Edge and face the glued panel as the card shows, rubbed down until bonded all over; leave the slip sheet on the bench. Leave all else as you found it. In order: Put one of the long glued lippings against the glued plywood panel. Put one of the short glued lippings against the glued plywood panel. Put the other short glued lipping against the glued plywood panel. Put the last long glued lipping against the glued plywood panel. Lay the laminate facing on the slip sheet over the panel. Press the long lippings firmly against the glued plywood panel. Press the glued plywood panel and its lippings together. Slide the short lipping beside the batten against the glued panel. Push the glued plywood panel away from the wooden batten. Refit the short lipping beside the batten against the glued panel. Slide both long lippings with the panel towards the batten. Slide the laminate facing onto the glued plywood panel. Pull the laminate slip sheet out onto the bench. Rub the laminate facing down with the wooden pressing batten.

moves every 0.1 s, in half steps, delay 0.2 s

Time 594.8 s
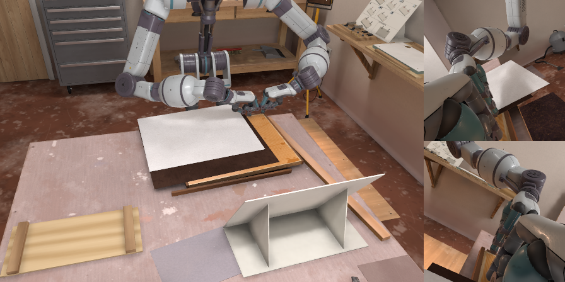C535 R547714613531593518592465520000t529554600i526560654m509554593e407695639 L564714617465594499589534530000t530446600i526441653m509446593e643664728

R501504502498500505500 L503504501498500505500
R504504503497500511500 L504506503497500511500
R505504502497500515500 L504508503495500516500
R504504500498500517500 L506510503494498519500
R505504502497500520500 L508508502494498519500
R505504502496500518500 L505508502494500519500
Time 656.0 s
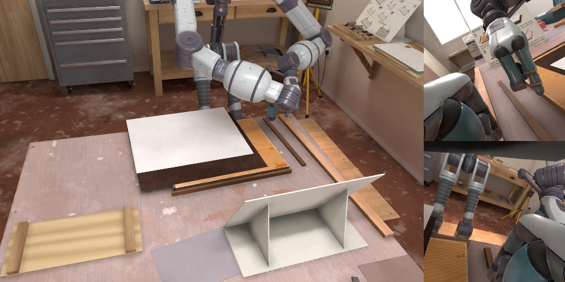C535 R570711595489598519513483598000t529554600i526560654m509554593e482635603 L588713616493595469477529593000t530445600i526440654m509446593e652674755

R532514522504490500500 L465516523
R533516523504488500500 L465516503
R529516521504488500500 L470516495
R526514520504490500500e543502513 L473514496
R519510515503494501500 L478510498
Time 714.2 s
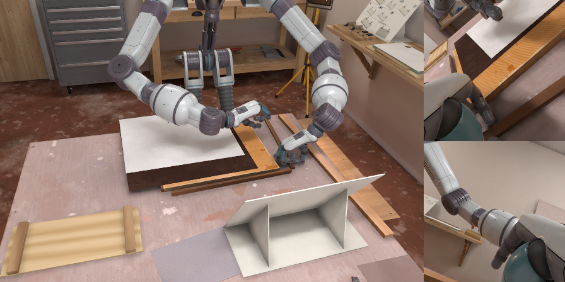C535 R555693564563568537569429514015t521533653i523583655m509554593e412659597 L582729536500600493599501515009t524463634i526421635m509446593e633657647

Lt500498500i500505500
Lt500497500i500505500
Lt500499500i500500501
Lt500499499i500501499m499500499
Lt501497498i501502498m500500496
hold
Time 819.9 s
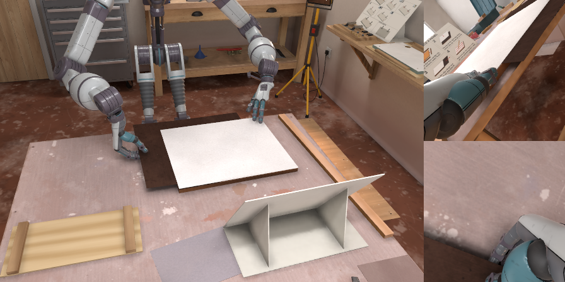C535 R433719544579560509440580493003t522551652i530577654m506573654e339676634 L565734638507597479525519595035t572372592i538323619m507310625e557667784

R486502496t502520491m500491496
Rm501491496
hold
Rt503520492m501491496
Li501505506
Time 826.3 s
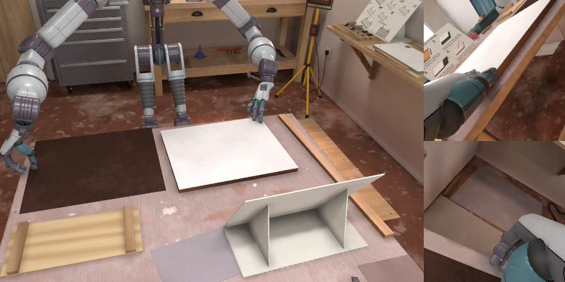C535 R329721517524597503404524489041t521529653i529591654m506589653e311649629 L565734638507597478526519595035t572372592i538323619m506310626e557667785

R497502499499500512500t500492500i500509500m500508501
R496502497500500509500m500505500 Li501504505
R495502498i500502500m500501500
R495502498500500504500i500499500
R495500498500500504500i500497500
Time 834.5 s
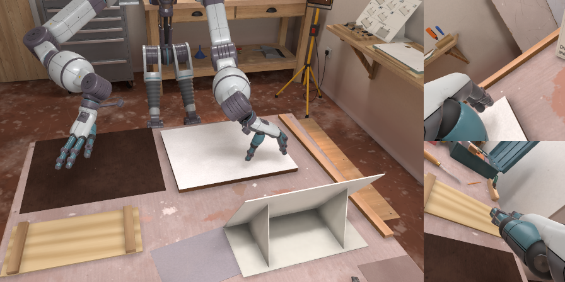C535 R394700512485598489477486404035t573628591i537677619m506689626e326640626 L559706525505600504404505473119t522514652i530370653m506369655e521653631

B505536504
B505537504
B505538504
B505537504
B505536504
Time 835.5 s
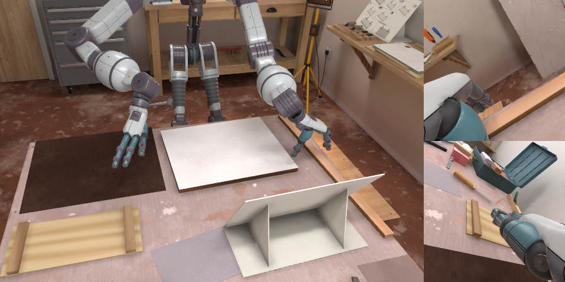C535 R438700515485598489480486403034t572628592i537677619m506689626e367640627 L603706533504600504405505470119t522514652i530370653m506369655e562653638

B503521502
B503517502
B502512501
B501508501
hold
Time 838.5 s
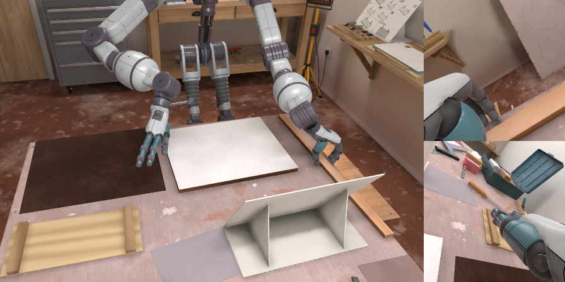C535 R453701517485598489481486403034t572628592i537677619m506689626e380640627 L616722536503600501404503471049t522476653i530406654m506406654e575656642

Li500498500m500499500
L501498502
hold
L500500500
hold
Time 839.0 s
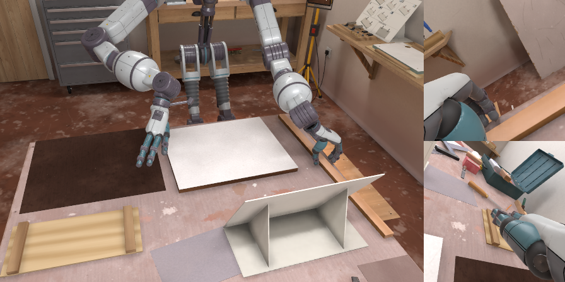C535 R453701517485598489481486403034t572628592i537677619m506689626e380640627 L616721536503600501404503471052t521478653i530406655m506405655e575656642

hold
L500502500
L500504500
L500506500
L500506500
L500506500e509496500
L500506500e512496501
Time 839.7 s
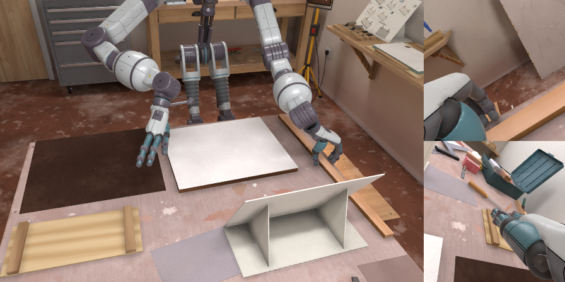C535 R453701517485598489481486403034t572628592i537677619m506689626e380640627 L616722536503600501404503471052t521478653i530406655m506405655e574656642

L500506500e507496501
L500508500
L500500500
hold
hold
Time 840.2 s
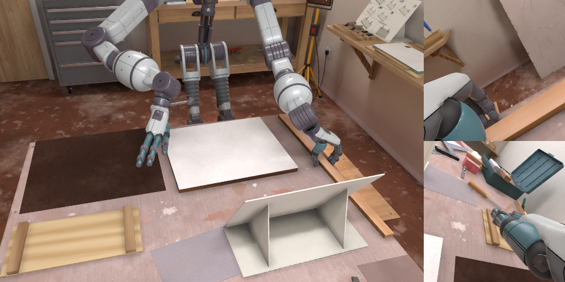C535 R453700517485598489481486403034t572628592i537677619m506689626e380640627 L616723536503600501404503471052t521478653i530406655m506405655e576655642

hold
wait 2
Lt500499500i500502500m500502500
Lt500495500i500505500m500505500
Lm500505500
Li500505500m500505500
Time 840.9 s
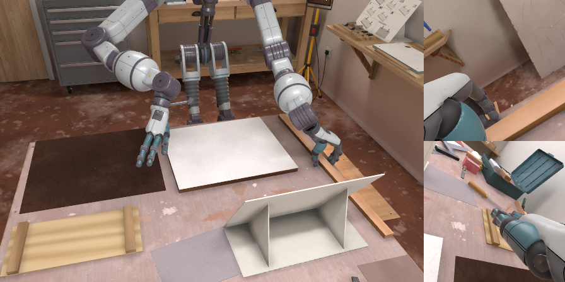C535 R453701517485598489481486403034t572628592i537677619m506689626e380640627 L616723536503600501404503471051t521478653i530407655m506406655e576655642

Lt500496500i500505500m500505500
Li500505500m500505500
Lt500497500i500505500m500505500
Lt500496500i500505500m500505500
Li500499500m500500499
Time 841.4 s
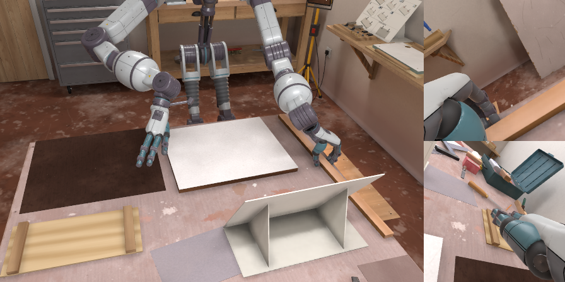C535 R453701517485598489481486403034t572628592i537677619m506689626e380640627 L616723536503600501404503471037t522471653i530414655m506414655e576655642

Lt500496500m500498500
Lt500496499i500504499m500503499
Lt501485496i500513497m500507498
Lt502475493i500519495m500511497
Lt502473492i499518495m500510497
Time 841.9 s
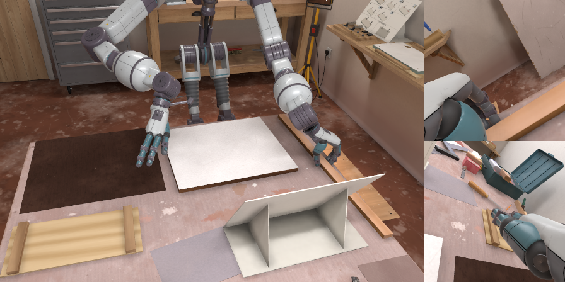C535 R453701517485598489481486403034t572628592i537677619m506689626e380640627 L616723536503600501404503471030t522468653i530418654m506417654e576655642

Lt502472492i499518495m500510497
hold
Lt503472491
Li500518494
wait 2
L501494502
L501488502
L504476503
L503466505
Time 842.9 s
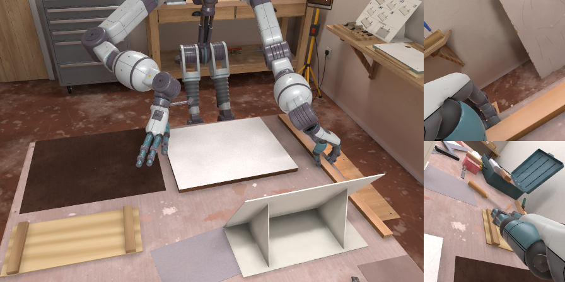C535 R453701517485598489481486403034t572628592i537677619m506689626e380640627 L616723536503600501404503471028t522467653i530419654m505418654e576656642

L502460508
L500460513
L496462534
L487468561
L480472590
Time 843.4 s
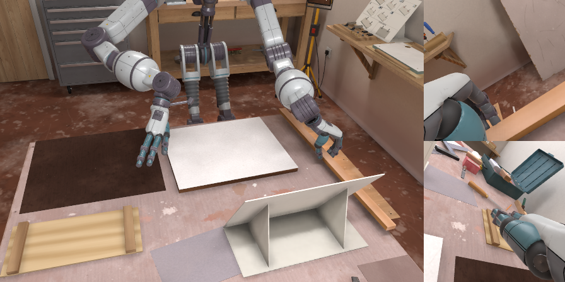C535 R453701517485598489481486403034t572628592i537677619m506689626e380640627 L616713539503600501404503471028t522467653i530419654m505418654e580661648

L472470610e508588591
L467472617e445594588
L467474617e386588579
L466476620e370574574
L469476621e385558573
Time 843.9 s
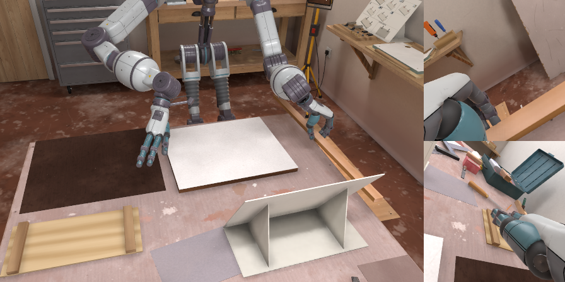C535 R453700517485598489481486403034t572628592i537677619m506689626e380640627 L609705568502600499404502472028t522467653i530419654m505418654e570686671

L469480607505504497500e414544568
L467480583505512497500e444532561
L462484548505522497500e483524550
L457490516508532498500e517518536
L455492497508540498500e539512527
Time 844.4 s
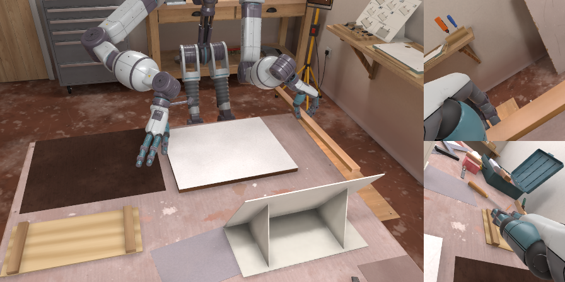C535 R453700517486598489481486403034t572628592i537677619m506689626e380640627 L600699593504600500402504480028t522467653i530419654m505418654e551698689

L456490490506542499500e550508521
L455490488507542501500e550504517
L455490488507542501500e534504513
L455488488505544502500e520504512
L455490488505544502500e513504511
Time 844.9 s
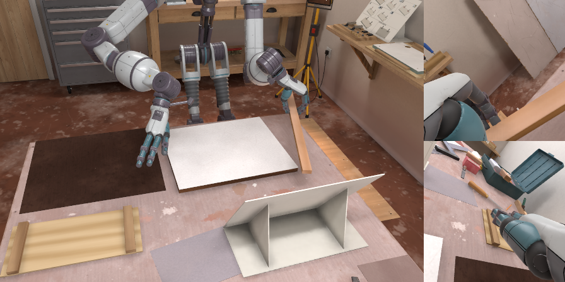C535 R453700517485598489481486403034t572628592i537677619m506689626e380640627 L589697592507600505401506515028t522467653i530419654m505418654e562700695

L454490486504542500500e514502509
L455490483504542500500
L460492467504542500500
L467494443504542500500
R500504496495500498500 L474496412503542501500
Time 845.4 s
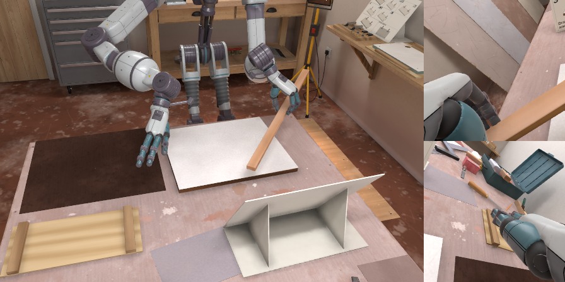C535 R453700517485598489481486403034t572628592i537677619m506689626e380641627 L577694587510599507417505556028t522467653i530419654m505418654e566700696

R501510488489498497500 L481498388502542499500e522468439
R501518477481496494500 L482500373500542500500e537458428
R501522468471494493500 L484500368500542500500e576440421
R504528464466492491500 L485500370500542500500e609420415
R505530463463492490500 L490498374500542500500t501473491e610406417
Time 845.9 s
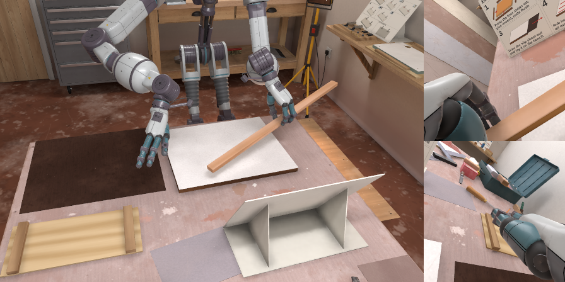C535 R453703512489597478482477405034t572628591i537677619m507689626e379643630 L571694561514599506441503581028t522467653i530419654m505418654e576689678

R512532467468494490500 L493504393498536501500e566424433
R520530474476496493500 L495508414496528502500e521452455
R533528485484496495500 L494516446497518504500e499480478
R541524492 L498520474497508504500e497496495
R546524496 L498526492496504502500
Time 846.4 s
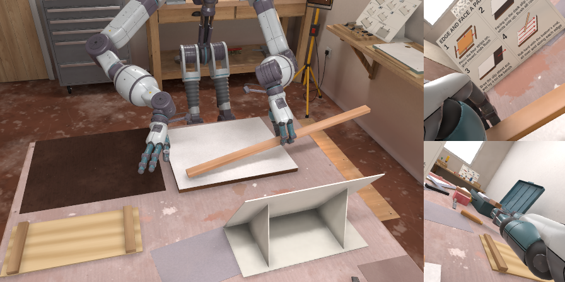C535 R457711503498589454484454413035t572628591i537677619m506689625e383652633 L569696533518598503470502595028t521467653i530419654m505418654e590672661

R547522495 L501526497
R548524497 L502518499
R546526496 L500512500
R543524495 L497506499
R539522497e535516488 L498502501
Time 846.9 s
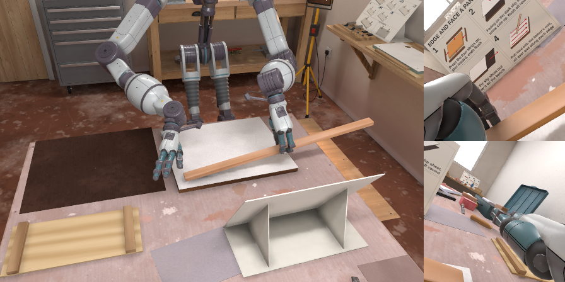C535 R471718501499588452484452414035t572628591i537677619m507689625e394659630 L569703531517599501472503596028t521467653i530419654m505418654e589674663

R531516499e527510490
R520510499e518506495
hold
R501502502
hold
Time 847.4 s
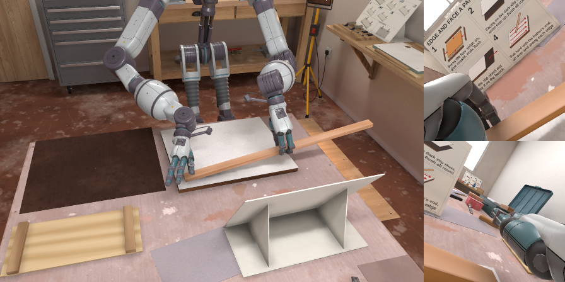C535 R478722501499588452484452414035t572628591i537677619m507689625e400662628 L569703531517599501472504596028t521467653i530419654m505418654e589674663

hold
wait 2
R500506500
R499516498 Lt503473491m501511496
R501526497
R501530497
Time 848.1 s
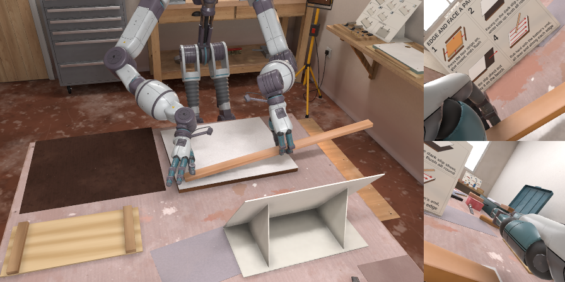C535 R478723501499588452484452414035t572628591i537677619m506689625e401663629 L569703531517599501472503596028t521467653i530419654m506418654e589674663

R501530497
R499528498
R499522498
R500518500
R503516501
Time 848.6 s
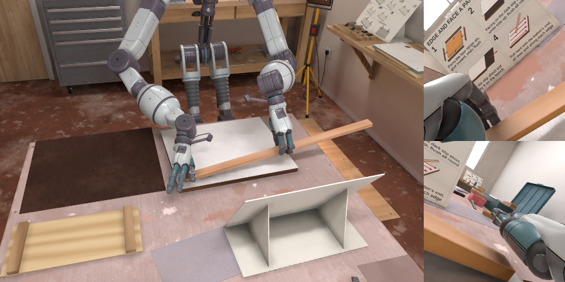C535 R478731500498588452484452414035t572628591i537677619m506689625e404666629 L569703531517599501472503596028t521467653i530419654m506418654e589674663

R501516502
R498516501e505502497
R497516499e505500497
R499512498
R500512500
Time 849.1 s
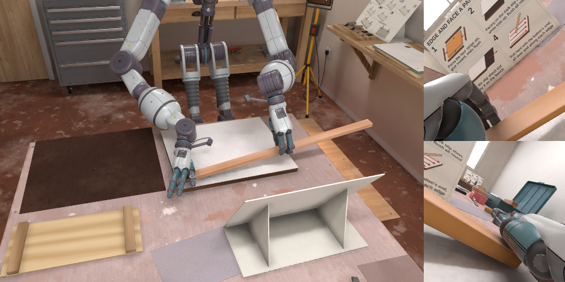C535 R478735500499588452484452414034t572628591i537677619m506689625e406667630 L569703531517599501472503596028t521467653i530419654m506418654e589674663

hold
hold
Rt501500501
hold
hold
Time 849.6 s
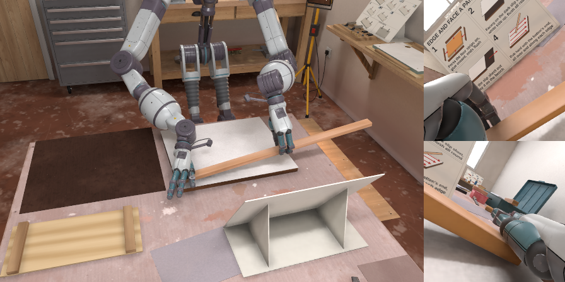C535 R479736500500588452484453413035t573628591i537677619m506689625e406667630 L569703531517599501472504596028t522467653i530419654m506418654e589674663

R496510500 L498496496
R493514499
R490516498t497501501 L494498497
R489520497t494502501 L491500496
R487524498 L488498495
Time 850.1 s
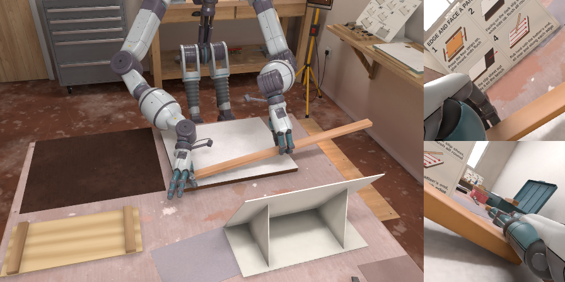C535 R479736500499588452484453413037t577626591i537677619m506689625e406667630 L568703531517599501472504596028t522467653i530419654m506418654e589674663

R487528498t498501500 L486498494
R490532498t500500499 L486500494
R490534498 L485500492
R488538499 L484498491
R488542499 L481498490
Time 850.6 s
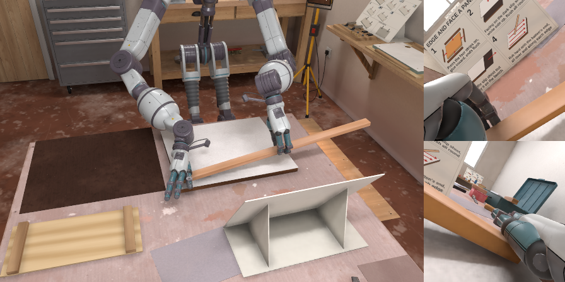C535 R476736499501588453483454413034t570629591i537677619m507689625e406666630 L566703531517599501472504596028t521467653i530419654m506418654e587674662

R490546498t503498501 L484498491
R490548498t504498501 L484498491
R493550499 L485498490
R493552499t504498501 L484500488t504473492
hold
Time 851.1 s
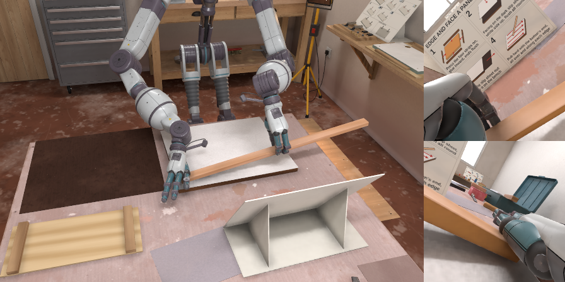C535 R474737499502589454482455413034t570629591i537677619m506689625e405666630 L565703531517599501472504596028t521467653i529419654m506418654e586673661

Rt503498502 L487498489
hold
hold
R501552502t500500501 L496498493
R512554505t500500501 L506498494t506472491
R528556510e538526503 L522500499
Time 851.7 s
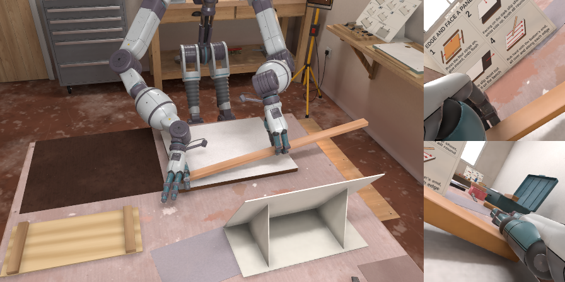C535 R475737499503589454482455412035t573628592i537677619m506689625e405666630 L564703531517599501472504596028t520467653i529419654m506419654e586674661

R544558515t501499501e547530502 L544498506
R567558523t499500501e561538504 L568498513
R585558527t502498501e575542505 L585498516
R593558530t503498501e582542506 L595498517
R593560530t499500500e586542504 L596500519
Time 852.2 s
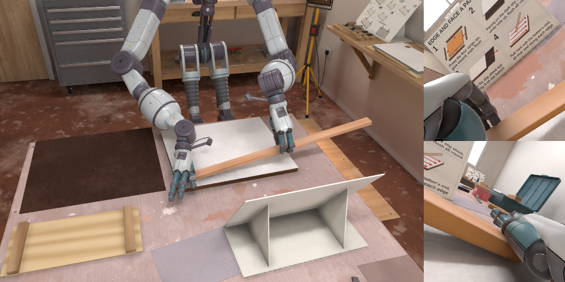C535 R485737502505589455482456412035t572628592i537677619m506689625e411669629 L574703534517599501473504596028t522467653i530419654m506419654e594675667

R593560530t498501500e589540505 L595500522
R596560531t502499500e591538506 L594496520
R597560532t504498500e596536506 L594494520
R597560532e597532507 L595500522
R597560532t505498501e600530510 L594504520
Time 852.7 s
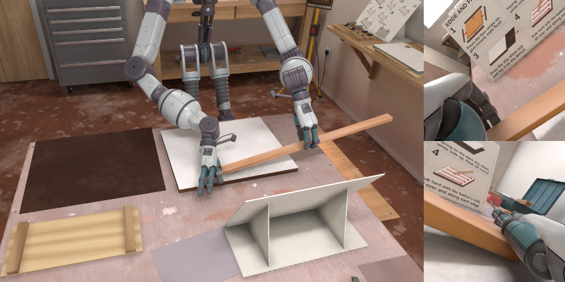C535 R510737509505589455482457412034t570629592i537677619m506689625e426674628 L599702541517599501473504596028t522467653i530419654m506419654e608674677

R597560532t505498501e603528511 L594500518
R595560533t505497501e603524511 L592500519
R595562533t504497501e603520511 L593502521
R595562533t504497501e609518512 L594502520
R595562533t506498501e612514515 L593504521
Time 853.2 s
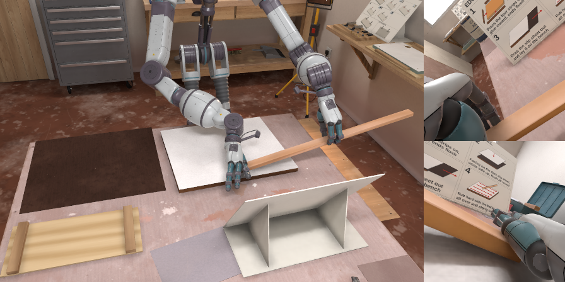C535 R535737516506589455481457412034t571629592i537677619m506689625e444678629 L624702549517599501473504596028t522467653i530419654m506419654e621672686

R598562534t507497501e615510516 L593502521
R598562534e616504518 L592504519
R595562533t506498500e619500518 L592504519
R595562533t506498500e622496521 L592502519
R595562533e627492525 L593502521
